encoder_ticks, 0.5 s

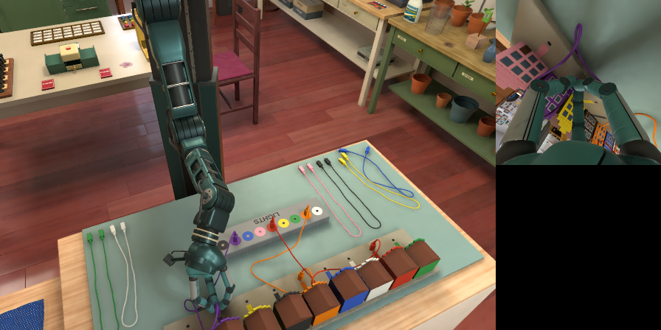R joints -23 25 70 -47 -52 -91, 649 169 893, 50 20 -84, -70 67 -25, 1, tips 0 -13 151, 0 0 148, -11 7 152. Torso joints 736. Base. Camera 1017 253 1708, -72 -1 -70, -2 100 0
1788,2337,2843,1516,1452,1013,1,0,-13,151,0,0,148,-11,7,152,736,0,0,2048

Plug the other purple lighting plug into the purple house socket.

1783,2372,2775,1508,1440,1006,12,0,7,140,-17,-10,134,14,-8,134,736,0,0,2048
